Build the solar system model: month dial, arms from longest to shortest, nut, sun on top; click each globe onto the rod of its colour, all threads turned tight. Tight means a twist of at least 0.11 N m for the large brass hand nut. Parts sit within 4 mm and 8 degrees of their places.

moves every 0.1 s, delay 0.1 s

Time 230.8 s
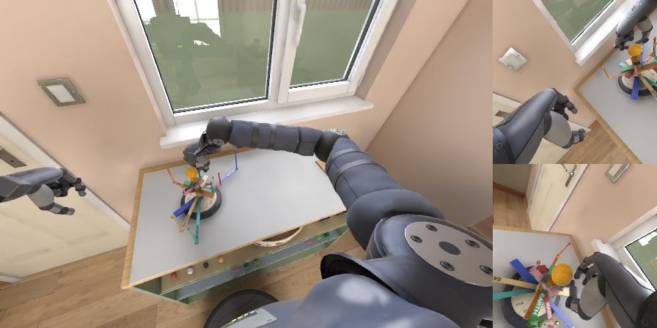C546 R458613356497600502411496546004t517533606i518559608m507543571r490540563l479539556e561575342 L396591307500600502511502401020t515478625i515428626m506457574r490460566l479461560e370578216 E474546

Rt500503500i501495499l500500502
Ri500495499
Rt500502500i500495500
Rt500503500
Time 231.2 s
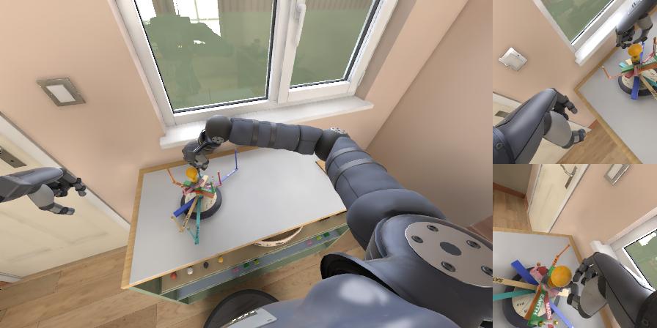C546 R458612356497600502411496546000t517536606i519554608m507543574r490540566l479539560e561575342 L396591307500600502511502401020t515478625i515428626m506457574r490460566l479461560e370578216 E474546

R500501501t500503500
R501505502t500504500
R501510503t500504500
R501514502t500500499i500499499e502503499
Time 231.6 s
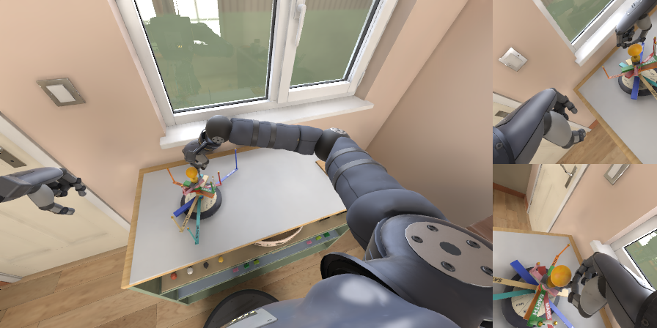C546 R458613356497600502411496546000t517539607i519552608m507543574r490540566l479539560e561575342 L396591307500600502511502401020t515478625i515428626m506457574r490460566l479461560e370578216 E474546

R502518501500500499500t501509495i502490494m500501499r500500498l500501499
R502518501t503518488i504482487m500500497r500500497l501500497
R502515501t504524483i505477482l501500497
R501508501t504524484i505478484m500500497r500500497l501500497
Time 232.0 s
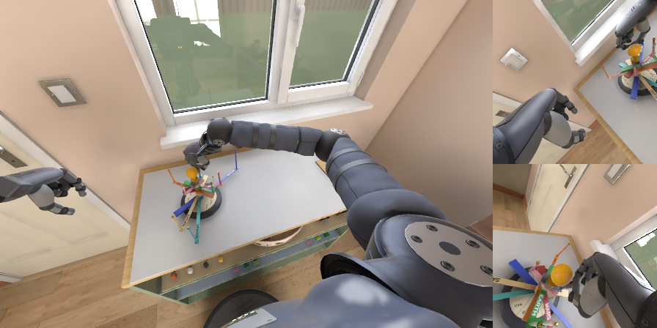C546 R457614358496600503411495546000t517540604i520551605m507544573r490540564l479539558e561576343 L396591308500600503511503401020t515478625i515428626m506457574r490460566l479461560e370578217 E474546

R501500500t505523485
R500495499t503517490i503485490r500500499l500501500
R500493498t501503497i500499497m500500502r500500502l500500502
R500493497t501493502i499510501m500499503l500499502
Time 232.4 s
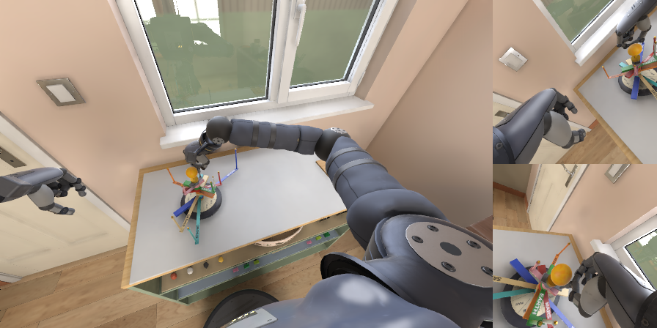C546 R458613356498600502411497546000t517541606i520550607m507544570r490540562l479540556e561574342 L396591307500600502511502401020t515478625i515428626m506457574r490460566l479461560e371578216 E474546

R500496498t500492502i498511501m500499503r500500502l500499502
Rt500493502m499500502r500500502l500500502
hold
R501499501m500501501
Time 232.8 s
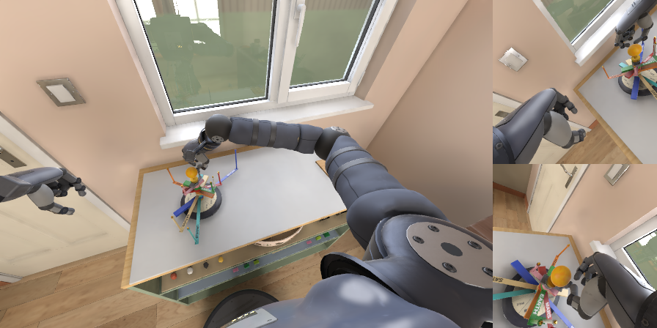C546 R458611356497600503411496546003t517534607i518560607m507543573r490540564l479539558e561574343 L396591307500600502511502401020t515478625i515428626m506457574r490460566l479461560e370578216 E474546

R505493504
R511487509r500500501
R523489518
R535496527500501500500t500495500i499504500
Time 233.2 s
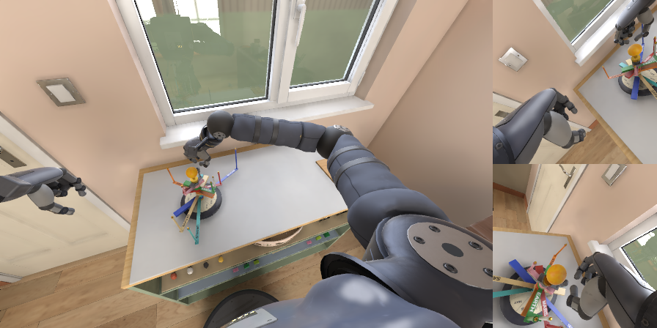C546 R461608358497600503411496546005t517533607i518561608m507544574r490540566l479539559e566572342 L396591307500600502511502401020t515478625i515428626m506457574r490460566l479461560e371578216 E474546

R542503532500503500500t500491500i499508500e535496492
R543508533500504500500e534495491
R543510531500504500500e533498489
R544511529500504500500
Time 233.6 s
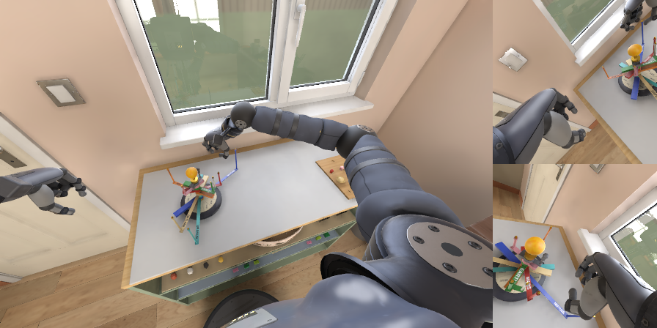C546 R478610372497600503413496550016t517525607i517569608m507544574r490540566l479539559e580571338 L396591307500600502511502401020t515478625i515428626m506457574r490460566l479461560e370578216 E474546

R545511527500503500500
R547511524499503500500
R549511521500504500500
R549512519500504500500
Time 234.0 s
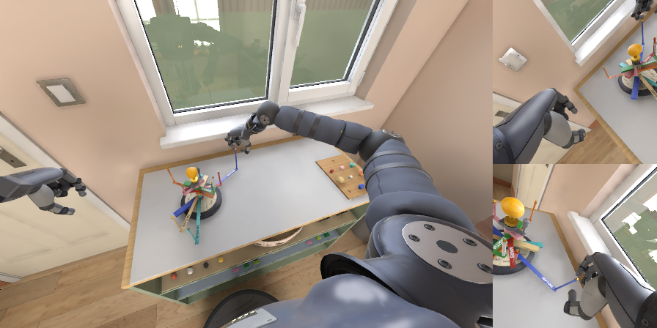C546 R496614382497600502415496553018t517524607i517569608m507544574r490540566l479539559e590571334 L396591307500600502511502401020t515478625i515428626m506457574r490460566l479461560e370578216 E474546

R550511516500504500500
R551511514500504499500
R552511512500504499500
R552511510500504500500
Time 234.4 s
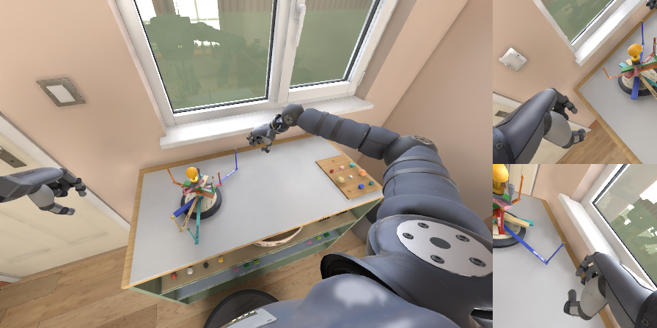C546 R518619390498600503419497558018t517524607i517569608m507544574r490540566l479539559e602570326 L396591307500600502511502401020t515478625i515428626m506457574r490460566l479461560e370578216 E474546

R552511508500504500500
R552511507499504500500
R552511506499504500500
R552511505500504500500
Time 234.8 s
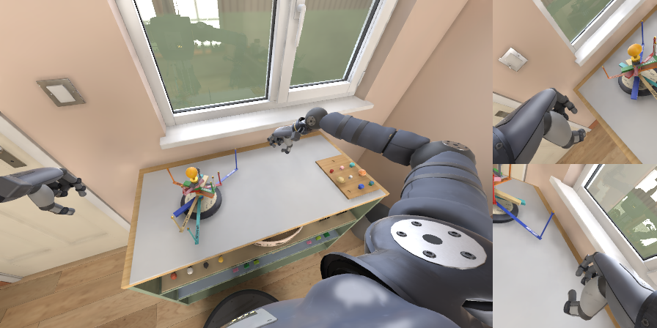C546 R543624394498600502423497564018t517524607i517569608m507544574r490540566l479539559e613566316 L396591307500600502511502401020t515478625i515428626m506457574r490460566l479461560e370578216 E474546

R553511504500504500500
R553511503500504500500
R553511502500504499500
R553510501500504499500
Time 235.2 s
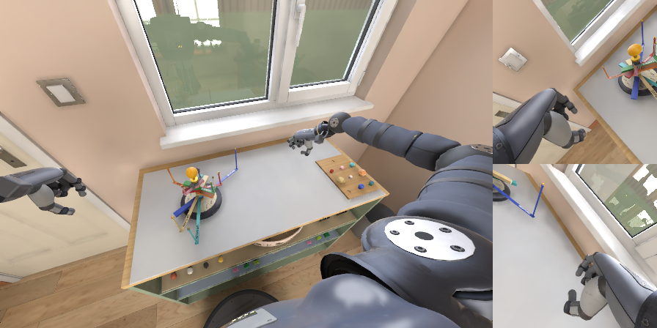C546 R563628396498600502426497568018t517524607i517569608m507544574r490540566l479539559e618564311 L396591307500600502511502401020t515478625i515428626m506457574r490460566l479461560e370578216 E474546

R553510499500504500500
R553511498500504500500
R553511496500504500500
R552511495499504500500
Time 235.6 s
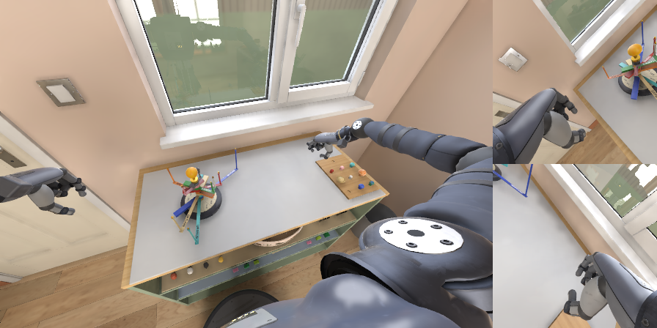C546 R586633396498600502431497572018t517524607i517569608m507544574r490540566l479539559e621560306 L396591307500600502511502401020t515478625i515428626m506457574r490460566l479461560e370578216 E474546

R552513495499503500500
R550516495500503500500
R545520496
R537523496500501499500
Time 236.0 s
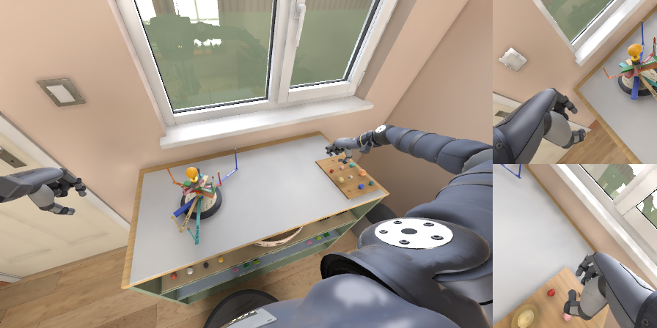C546 R609639394498600502435497576018t517524607i517569608m507544574r490540566l479539559e622560305 L396591307500600502511502401020t515478625i515428626m506457574r490460566l479461560e370578216 E474546

R523521498
R510517499
R502510499e497504505
Re499498503
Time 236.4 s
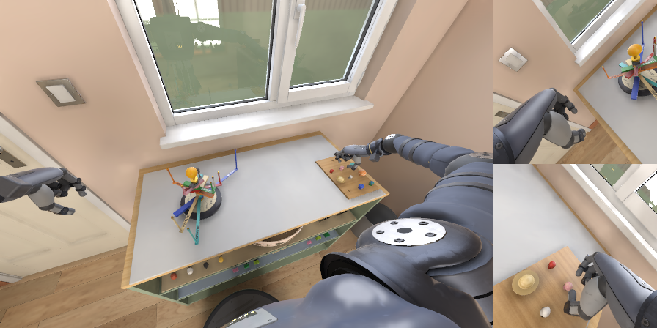C546 R620648393498600502435497576018t517524607i517569608m507544574r490540566l479539559e619566307 L396591307500600502511502401020t515478625i515428626m506457574r490460566l479461560e370578216 E474546

hold
hold
R500504500
R500509500
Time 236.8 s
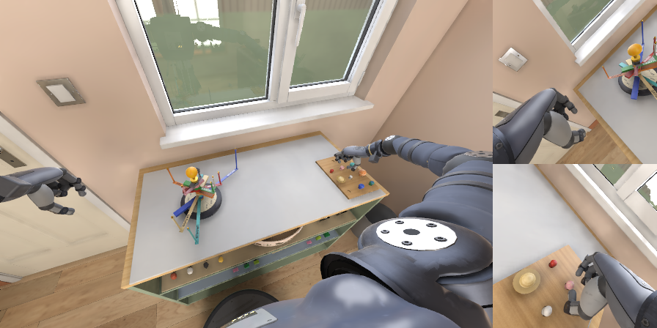C546 R620648393499600502435498576018t517524607i517569608m507544574r490540566l479539559e619565308 L396591307500600502511502401020t515478625i515428626m506457574r490460566l479461560e370578216 E474546

R500511500
R500509500
R500505500
hold
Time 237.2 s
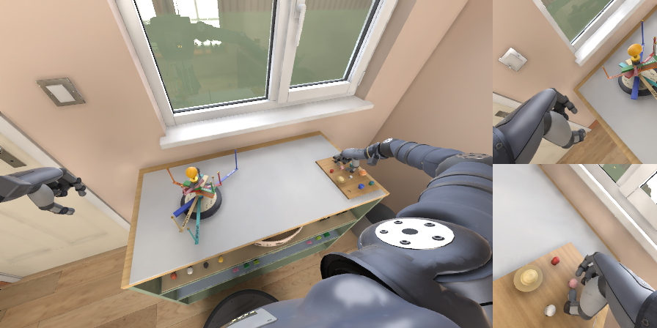C546 R620652393499600502435498576018t517524607i517569608m507544574r490540566l479539559e618568309 L396591307500600502511502401020t515478625i515428626m506457574r490460566l479461560e370578216 E474546

hold
Rt500504500i501496500
Rt500505500i501495500
Ri500495500
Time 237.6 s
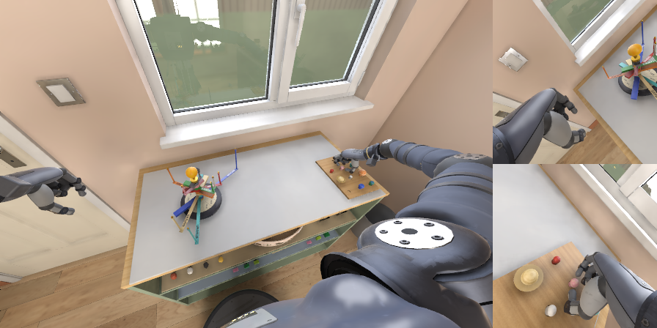C546 R620653393499600502435498576015t517526607i517567608m507544574r490540566l479539559e618568309 L396591307500600502511502401020t515478625i515428626m506457574r490460566l479461560e370578216 E474546

Rt500503500i500495500
Ri500495500
Rt500502500i501495500
Rt500503500i501495500
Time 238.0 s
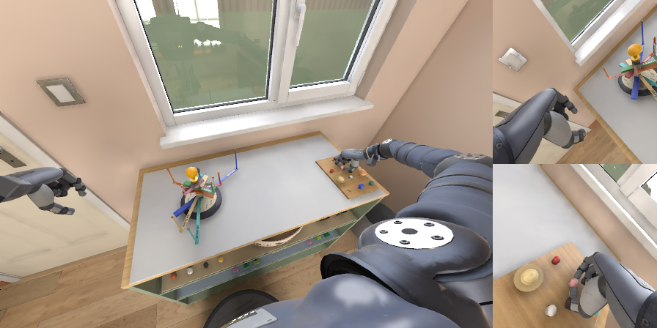C546 R620653393499600502435498576008t517530607i518561608m507544574r490540566l479539559e618568309 L396591307500600502511502401020t515478625i515428626m506457574r490460566l479461560e370578216 E474546

Rt500499499i500499499
Rt500502498i500497498m500500499r500501499l500500499
Rt501505497i501495497m500500497r500500497l500500497
R499498500t501508497i501494497l501500497
